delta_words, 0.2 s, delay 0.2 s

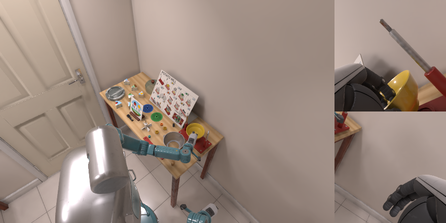R 196 1034 228, -3 100 1, 84 2 55, 40, tips 16 20 124, 24 75 125, 7 75 125. L 194 1121 727, 20 81 55, -26 59 -77, 0, tips 17 -41 123, 22 -56 122, 4 -55 120. Base. Camera 1211, 0 75 66, 100 0 0

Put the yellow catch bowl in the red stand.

R right 0t500500500i500500500m500500500 L down 3 near 2 tipnear 1 tipleft 1t501487495i499511495m501506496 B500500500
